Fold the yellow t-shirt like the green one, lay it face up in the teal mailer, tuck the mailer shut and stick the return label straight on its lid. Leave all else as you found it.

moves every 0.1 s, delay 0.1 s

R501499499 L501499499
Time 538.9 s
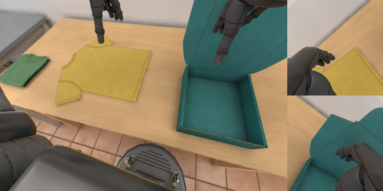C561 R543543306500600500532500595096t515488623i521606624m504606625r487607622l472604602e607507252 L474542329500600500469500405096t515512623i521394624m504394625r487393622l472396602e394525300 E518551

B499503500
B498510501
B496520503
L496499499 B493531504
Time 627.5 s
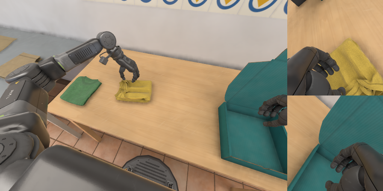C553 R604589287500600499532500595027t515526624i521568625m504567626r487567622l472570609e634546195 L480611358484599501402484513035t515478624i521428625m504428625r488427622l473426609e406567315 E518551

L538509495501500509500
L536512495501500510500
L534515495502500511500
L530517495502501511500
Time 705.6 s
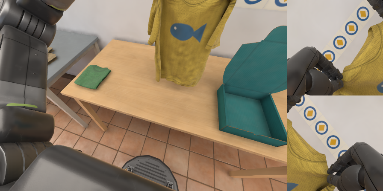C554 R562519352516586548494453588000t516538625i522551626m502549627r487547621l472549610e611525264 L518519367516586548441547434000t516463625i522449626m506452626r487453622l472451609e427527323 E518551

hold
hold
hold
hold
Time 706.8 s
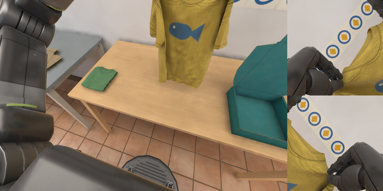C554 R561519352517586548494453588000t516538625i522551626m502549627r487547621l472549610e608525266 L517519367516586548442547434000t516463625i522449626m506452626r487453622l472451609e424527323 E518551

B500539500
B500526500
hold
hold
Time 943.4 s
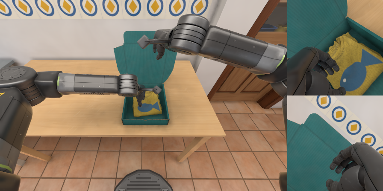C549 R515556358493591541484458590025t515527624i521567625m504567625r488568622l472569609e598541297 L499615340505600495483495402041t515481624i521425625m504425626r487424622l472422609e414555304 E500546

R499484501498502500500 L512497505501497500500t500517500i500484500m500484500r500485500l501487499
R498482501497502500500 L513497506501497500500t500518500i500483500m500483500r500484500l501488497
R498481502497502500500 L514498506501496500500r500488500
R498479503497502500500 L514498507502496500500e520498506
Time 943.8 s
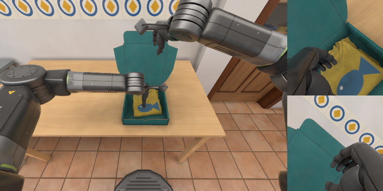C549 R514550358494592538487462592030t515524624i521569625m504569625r487570622l472571609e594537298 L504615342505600496488497401082t515502625i521404626m504405626r487405622l473406607e421555306 E500546

R498480504497502500500 L514499508502496500500l500498499
R497479505495502499500 L513500509501496500500
R497479507494503499500 L513502509501496500500
R497478511493504499500 L512506510501496500500
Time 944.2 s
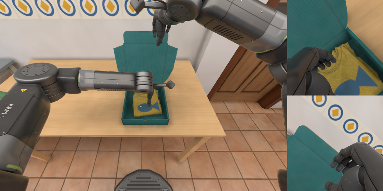C549 R514541361496595531490469594030t515524624i521569625m504569625r487570622l472571609e589531299 L510615346505600498494498400085t515504624i521403626m504403626r487403622l473404606e428555308 E500546

R497479514492504499500 L511511510501497500500l500500501
R497481516492504500500e478483503 L509515509501497500500
R497486517492503500500 L507516507501497500500l499499500
R497491517493503499500 L504516504501497500500
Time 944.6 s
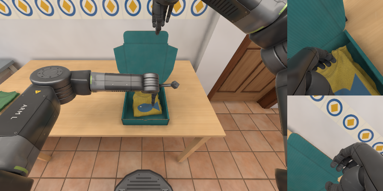C549 R513535367498598520495480598030t515524624i521569625m504569625r487570622l472571609e580525301 L514621350505600499498499400085t515504624i521403626m504403626r487403622l473405607e434559308 E500546

R497496517493503499500 L502515501
R497499517494503499500 L500515500
R496500517495502500500 L500514500e502507499
R496501516495502500500 L501514499e503505499
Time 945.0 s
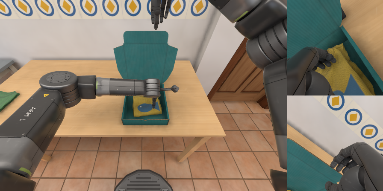C549 R512534375499600510498490599030t515524624i521569625m504569625r487570622l472571609e570522302 L515628351505600499500499400085t515504624i521403626m504403626r487403622l472403606e436563308 E500546

R497501515496502499500 L501513499
R498501514497502499500 L500512499
R498502512497502500500 L499510499
R498501506 L500506499
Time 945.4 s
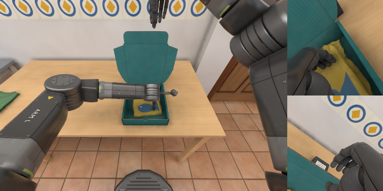C549 R511536381500600504501496600030t515524624i521569625m504569625r487570622l472571609e561522303 L515634351505600499500499400085t515504625i521403626m504403626r487403622l472403606e437566308 E500546

hold
L500499499
hold
Lt500499500
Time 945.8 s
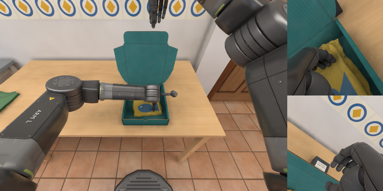C549 R511536382500600503501497600030t515524624i521569625m504569625r487570622l472571609e560521303 L515634351505600500500500400085t515503625i521403626m504403626r487403622l472403606e438566308 E500546

Lm500500499
R500499499 L499498499t500498500i500502500m500502500r500502500l501502501
L499490499t500493500i500508500m500508500r500508500l501507503
L500481499t500489500i500511500m500512500r500512500l501511503
L500474499t500489500i500511500m500512500r500512500l500511502
L499472498501501500500t500489500i500511500m500512500r500512500l500511500e495483502
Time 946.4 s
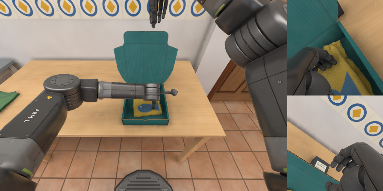C549 R511536382500600503501497600030t515524624i521569625m504569625r487570622l472571609e560522303 L515630351505600500500500400066t515494625i521413626m504413625r487413622l473413609e436563308 E500546

L498470498t500490500i500511500m500512500r500512500l500511500
L496470498501501499500t500490500i500511500m500505500r500505500l500504500
L490471498503501496500t500492500i500506500m500505500r500505500l500504500
L481472499505502495500t500497500i500503500
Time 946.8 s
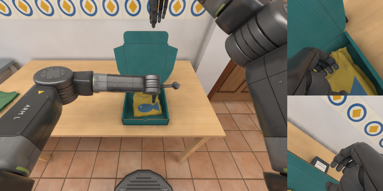C549 R511536382500600503501497600030t515524624i521569625m504569625r487570622l472571609e560521303 L514617351506600501498502400041t515482625i521426626m504425625r487424622l473423609e432557308 E500546

L472473499506503494500t500500499i500502500m500501500r500503500
L465473500506503493500t501490498i500507499m500503499e453489487
L461475499506503492500t500498500i500500499m500501500e451491483
L460477500506503492500i500498500e451494479
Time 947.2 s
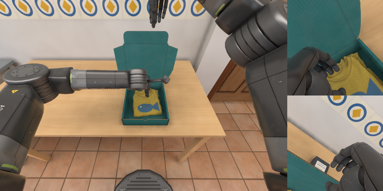C549 R511536382500600503501497600030t515524624i521569625m504569625r487570622l472571609e560521303 L502606351516598510495510401030t516475624i521432625m504428625r487427622l473425609e413552303 E500546

L462479501506503491500e451498475
L463479502505503490500t500502500
L464481502503503490500
L464483503503503490500
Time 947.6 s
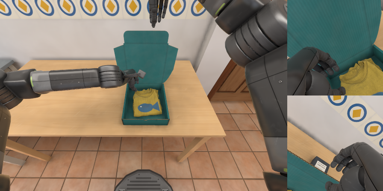C549 R511535381500600503501497600030t515524624i521569625m504569625r487570622l472571609e560521303 L487597352530594516493519402035t515478624i521428625m504428625r487427622l473425609e394552292 E500546

L465484504503503490500
L465485505503503490500
L466486505504503490500e472498468
L468488505503502491500
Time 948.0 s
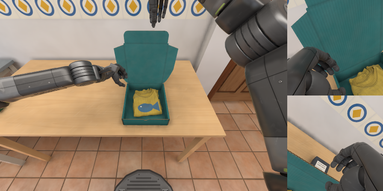C549 R511535382500600503501497600030t515524624i521569625m504569625r487570622l472571609e560521303 L472591355544588519492524403035t515478624i521428625m504428625r487427622l473425609e381552279 E500546

L471489505503502492500
L473491505503502492500
L476493504502502493500
L480494504502501495500
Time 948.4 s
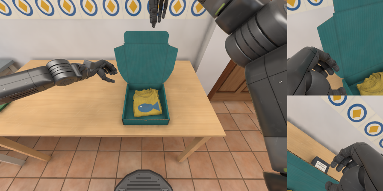C549 R511535382500600503501497600030t515524624i521569625m504569625r487570622l472571609e561521303 L460587357554581521492530405035t515478624i521428625m504428625r487427622l473425609e374552269 E500546

L489496502501501497500
hold
L501499499
hold
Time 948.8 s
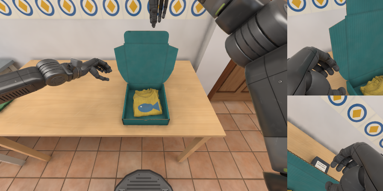C549 R511535382500600503501497600030t515524624i521569625m504569625r487570622l472571609e561521303 L456586358558579521492531405035t515478624i521428625m504428625r487427622l473425609e373551267 E500546

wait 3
L502498498
hold
hold
L502499499
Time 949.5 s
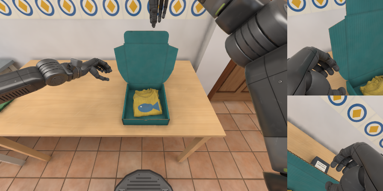C549 R511535382500600503501497600030t515524624i521569625m504569625r487570622l472571609e561521303 L456586358558579521492531405035t515478624i521428625m504428625r487427622l473425609e373551267 E500546

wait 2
R502503501499500500500
R502508504
R502513505498499500500
R502516504498499500500
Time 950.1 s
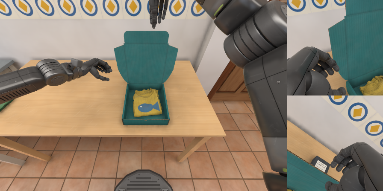C549 R511538383500600502501498600030t515524624i521569625m504569625r487570622l472571609e560523304 L456586358558579521492531405035t515478624i521428625m504428625r487427622l473425609e373551268 E500546

R501517502498500500500
R501516500
R501514499
R502512499
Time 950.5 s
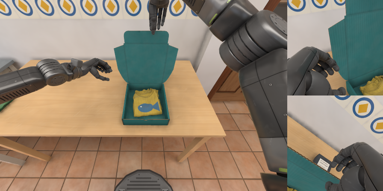C549 R511545384500600500501500600030t515524624i521569625m504569625r487570622l472571609e561527305 L457586358558579521492531405035t515478624i521428625m504428625r487427622l473425609e373551267 E500546

R502506499
hold
hold
hold
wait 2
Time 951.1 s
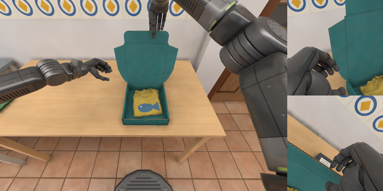C549 R511548384500600500501500600030t515524624i521569625m504569625r487570622l472571609e562528306 L456586358558579521492531405035t515478624i521428625m504428625r487427622l473425609e373551267 E500546

R502498498
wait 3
Rt500506500i500495500m500495500r500495500l500495500
hold
Rt500505500i500495500m500495500r500494500l501495500
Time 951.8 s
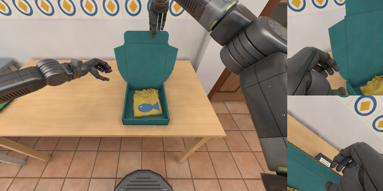C549 R512547384500600500501500600025t515527624i521567625m504567625r487567622l472569609e562528306 L456586358558579521492531405035t515478624i521428625m504428625r487427622l473425609e373551267 E500546

Rt500504500i500495500m500495500r500494500l501495500
Rt500504500i500495500m500495500r500494500l500495500
Rt500504500i500495500m500495500r500494500l500496500
Rt500504500i500495500m500495500r500494500l500496500
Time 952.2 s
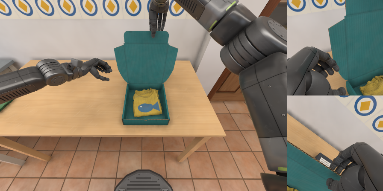C549 R512547384500600500501500600014t515532624i521561625m504561625r487561622l473563609e562528306 L456586358558579521492531405035t515478624i521428625m504428625r487427622l473425609e373551267 E500546

Rt500504500i500495500m500495500r500494500l500495500
Rt500505500i500494500m500495500r500494500l500495500
Rt500505500i500494500m500495500l500495500
Rt500503500m500496500r500499499l500496500
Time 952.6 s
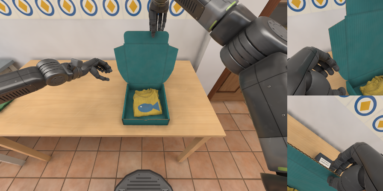C549 R512547384500600500501500600002t515537625i521554626m504554625r487553622l472557609e562528306 L456586358558579521492531405035t515478624i521428625m504428625r487427622l473425609e373551267 E500546

Rt500504498i499498498m500500499r500498499l500495500
Rt501509497i499497498m500500499
Rt501510496
Ri500496499m500498499
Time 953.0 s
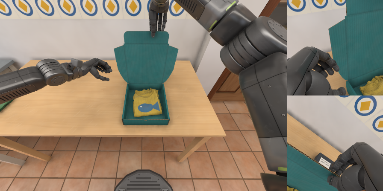C549 R512547384500600500501500600000t515538624i521553625m504553625r487552622l472552609e562528305 L456586358558579521492531405035t515478624i521428625m504428625r487427622l473425609e373551267 E500546

Rt501509497r501498499
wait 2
R501499497503500500500
R501499496507500500500e514500499
R501499494510500500500
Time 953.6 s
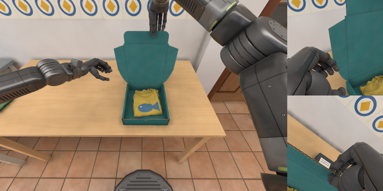C549 R512547384501600503500497600000t515538624i521552625m504553625r488552622l472552609e565528305 L457586358558579521492531405035t515478624i521428625m504428625r487427622l473425609e373551267 E500546

R501499493511500501500
R501500493512501501500
R500500493512501501500
R500501493513500500500
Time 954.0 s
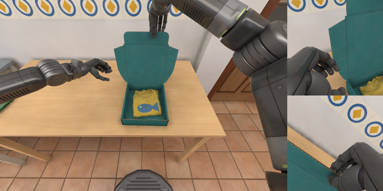C549 R511548382500598519501481598000t515538624i521552625m504553625r488552622l472552610e574530305 L456586358558579521492531405035t515478624i521428625m504428625r487427622l473425609e373551268 E500546

R501502492514500500500
R501503492515500500500
R501503492515501500500m500499500r500499500l501497499
R501504493515501500500
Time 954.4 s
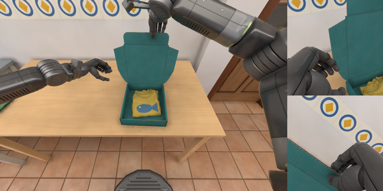C548 R511548380500592539500461592000t515538624i521552625m504553625r488552622l472553610e581534304 L456586358558579521492531405035t515478624i521428625m504428625r487427622l473425609e373551268 E500546

R502505493514501501500
R502506494513500501500e510507498
R502507494513501500500
R501507495512501500500
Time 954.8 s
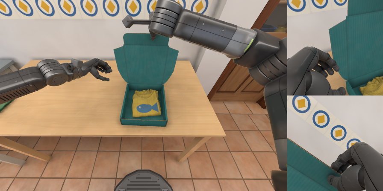C548 R511548378500584555500445584000t515538624i521553626m504553625r487553622l472555610e585536303 L456586358558579521492531405035t515478624i521428625m504428625r487427622l473425609e373551268 E500546

R502508496511501501500
R502509498510501501500
R502509498508501501500
Rt501508498r500498499l503494498
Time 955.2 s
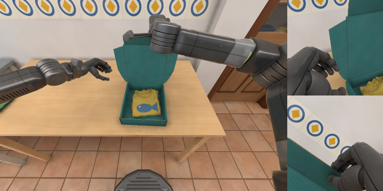C548 R511548376500572569499431572000t515538624i521553626m504553625r487553622l471556611e587539303 L456586358558579521492531405035t515478624i521428625m504428625r487427622l473425609e373551268 E500546

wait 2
Rl502495498
hold
R502507502500501500500
R502509501501502500500
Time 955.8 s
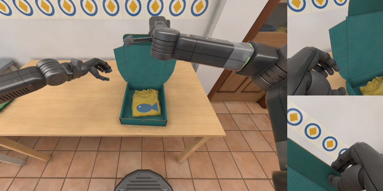C548 R511548376500570571500429570000t515539624i521554626m504553625r487553622l472557610e588540303 L456586358558579521492531405035t515478624i521428625m504428625r487427622l473425609e373551268 E500546

R502510500501502501500t501507498l501496498
R502512500501502501500
R502513500501502501500
R502514500502502500500l501496499
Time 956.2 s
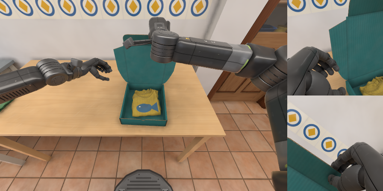C548 R511549375501568573500427568000t515540624i521554626m504554626r487554623l472558610e588541303 L456586358558579521492531405035t515478624i521428625m504428625r487427622l473425609e373551268 E500546

R502513500502502500500
R502513499502502501500
R502511499
R503511500501502500500t501505499l501495498
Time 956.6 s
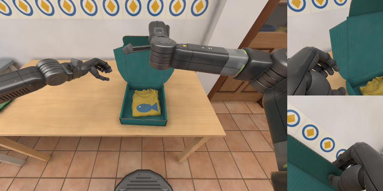C548 R511552374501565576502424565000t515540624i521554626m504554626r487554623l472558610e588543303 L456586358558579521492531405035t515478624i521428625m504428625r487427622l473425609e373551268 E500546

R503509501
hold
hold
R503506502503501500500t500508498i499494498r501496499
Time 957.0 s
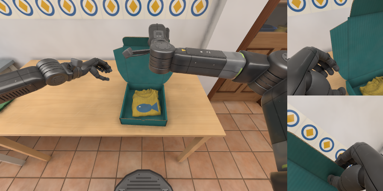C548 R511553374502564577502423564000t515539624i521554626m504554626r487554623l472557609e588544303 L456586358558579521492531405035t515478624i521428625m504428625r487427622l473425609e373551268 E500546

R502506501506501500500t501514495i499491496m501496498r501496498e498505501
R502506500509501500500t501515494e498507501
R502505500511501501500e498508501
R503505501512501501500
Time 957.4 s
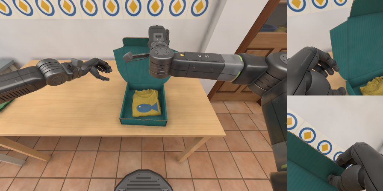C548 R511553373502557582501418557000t515539624i521553625m505553625r487553622l472557609e588546303 L456586358558579521492531405035t515478624i521428625m504428625r487427622l473425609e373551268 E500546

R503505501513502500500
R502505500513502500500
R502504500513501501500
R502503500512500501500
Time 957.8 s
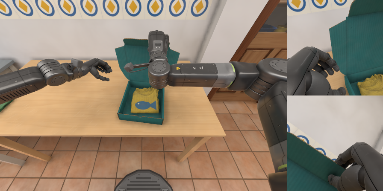C549 R511554373503544590501410544000t515539624i521554625m505553625r487552622l472556609e587549303 L456586358558579521492531405035t515478624i521428625m504428625r487427622l473425609e373551268 E500546

R502503500510500500500
hold
hold
R502500501501501501500
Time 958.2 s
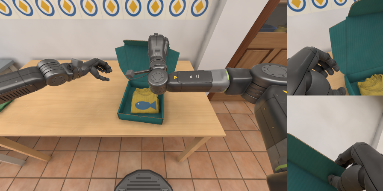C548 R511555373502532595501405532000t515539624i521554625m505553625r488552622l472556609e587553303 L456586358558579521492531405035t515478624i521428625m504428625r487427622l473425609e373551268 E500546

hold
hold
R502501502
R502502504502501501500
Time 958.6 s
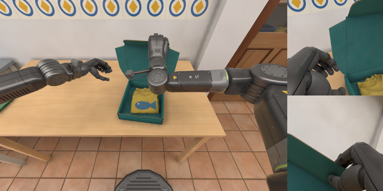C548 R511555374503532595501405532000t515539624i521554625m505553625r487553622l472556609e587553303 L456586358558579521492531405035t515478624i521428625m504428625r487427622l473425609e373551268 E500546

R502503506503502500500
R502503509503502500500
R502503510503501501500t503514495r500498499l500497499
R502503509503501501500
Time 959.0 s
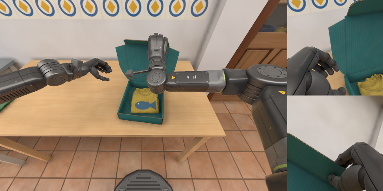C548 R511555377504528596502404528000t515540624i521554625m505553625r487553622l472556609e585554304 L456586358558579521492531405035t515478624i521428625m504428625r487427622l473425609e373551268 E500546

R501504508504501500500
R501504508504501500500
R501504507504501500500
R500504506505501500500
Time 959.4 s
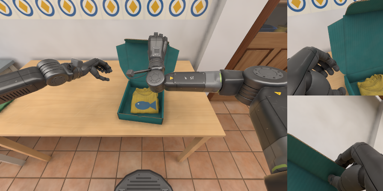C548 R511555379505523597501403523000t515540624i521554625m505553625r487553622l472557609e584556304 L456586358558579521492531405035t515478624i521428625m504428625r487427622l473425609e373551268 E500546

R500504505505501501500
R500504505504501501500
R501503504504502500500
R500503503504501500500
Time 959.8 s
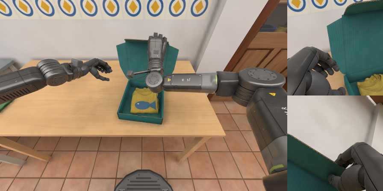C548 R511556381506517598501401517000t515540624i521554625m505553625r487554622l472557609e582557305 L456586358558579521492531405035t515478624i521428625m504428625r487427622l473425609e373551268 E500546

R500503502503501501500
R501503501503501501500
R501503501
hold
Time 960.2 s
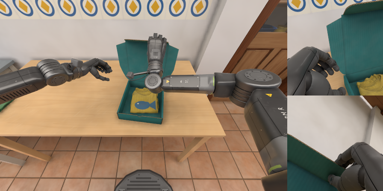C548 R511556381506513599501401513000t515540624i521553625m505553625r487554622l472557609e582558305 L456586358558579521492531405035t515478624i521428625m504428625r487427622l473425609e373551268 E500546

hold
hold
R501503501501501500500
R500503502503501500500t503513496m500495498l501495499
R500504504505501500500
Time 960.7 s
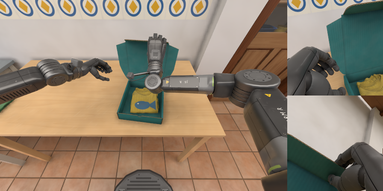C548 R511556381506511599501401511000t515540624i521553625m505553625r487554622l472557609e581559305 L456586358558579521492531405035t515478624i521428625m504428625r487427622l473425609e373551268 E500546

R500504505507500500500
R501504505508500500500
R501504504509500500500
R500504504510501500500
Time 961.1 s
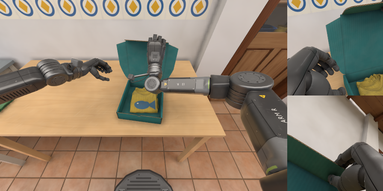C548 R511557383506500600500400500000t515539624i521553625m504553625r487554622l472557609e579561305 L456586358558579521492531405035t515478624i521428625m504428625r487427622l473425609e373551268 E500546

R500504504510501501500
R501503504511500501500
R502503503511500500500
R502503502511501500500
